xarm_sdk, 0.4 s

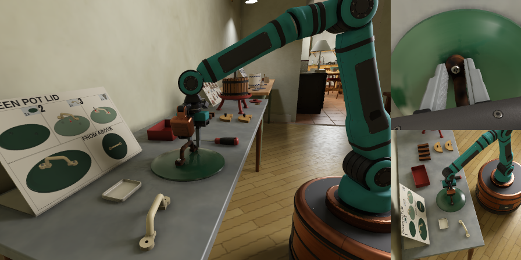R 727 -182 49, 0 0 -100, -78 62 0, 22. Camera 924 527 319, -27 -92 -28, -96 29 -5
arm.set_servo_cartesian([726.5, -181.7, 48.8, 179.9, -0.2, -128.6])
arm.set_gripper_position(172)

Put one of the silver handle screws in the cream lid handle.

arm.set_servo_cartesian([725.8, -182.0, 54.2, 179.9, -0.2, -128.6])
arm.set_gripper_position(0)
